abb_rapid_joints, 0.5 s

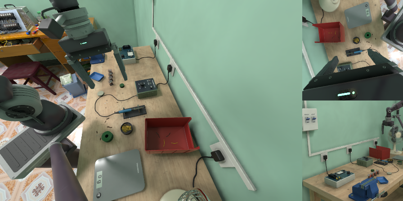R joints 19 -3 4 123 -13 60 -53, 317 -157 338, -5 -20 -98, -69 71 -11, 110. Camera 171 -423 595, 48 29 -83, 52 -86 0
MoveAbsJ [19.3,-2.8,3.7,123.0,-13.3,60.1,-52.8], vmax, fine, tool0;
g_MoveTo 110.0;

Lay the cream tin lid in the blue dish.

MoveAbsJ [-3.5,13.7,22.2,133.9,-29.7,61.4,-16.8], vmax, fine, tool0;
g_MoveTo 105.0;
